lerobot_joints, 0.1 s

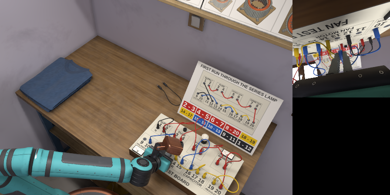R joints 82 -28 136 66 46 -86, 265 -397 112, 73 -48 -49, 55 84 1, 10. Camera -350 -359 1153, 66 6 -75, 9 -100 -1
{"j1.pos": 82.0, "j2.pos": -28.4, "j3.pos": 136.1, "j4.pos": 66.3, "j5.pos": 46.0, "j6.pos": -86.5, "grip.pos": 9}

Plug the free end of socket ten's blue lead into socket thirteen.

{"j1.pos": 80.9, "j2.pos": -26.8, "j3.pos": 137.4, "j4.pos": 70.9, "j5.pos": 44.7, "j6.pos": -91.8, "grip.pos": 0}
